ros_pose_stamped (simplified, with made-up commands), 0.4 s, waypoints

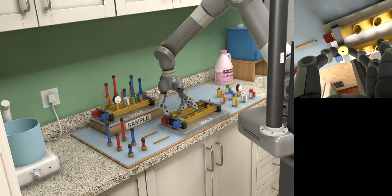R 405 349 980, 0 -7 -100, 5 -100 7, 30, tips 0 -27 175, 30 94 177, 0 26 178, -30 99 175. Camera -887 789 1502, 92 -23 -31, -27 -96 -9
pose: {position: {x: 0.4047, y: 0.3487, z: 0.9800}, orientation: {x: 0.999, y: 0.024, z: 0.002, w: 0.035}}
gripper: {position: 0.0295}
thumb: {thumb_x: 0.0000, thumb_y: -0.0269, thumb_z: 0.1751}
index: {index_x: 0.0303, index_y: 0.0943, index_z: 0.1767}
middle: {middle_x: 0.0000, middle_y: 0.0259, middle_z: 0.1777}
ring: {ring_x: -0.0303, ring_y: 0.0995, ring_z: 0.1749}

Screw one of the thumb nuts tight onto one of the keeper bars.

pose: {position: {x: 0.4046, y: 0.3484, z: 0.9798}, orientation: {x: 0.895, y: 0.446, z: 0.018, w: 0.030}}
gripper: {position: 0.0316}
thumb: {thumb_x: 0.0000, thumb_y: -0.0282, thumb_z: 0.1757}
index: {index_x: 0.0303, index_y: 0.1203, index_z: 0.1607}
middle: {middle_x: 0.0000, middle_y: 0.0263, middle_z: 0.1776}
ring: {ring_x: -0.0303, ring_y: 0.1169, ring_z: 0.1640}
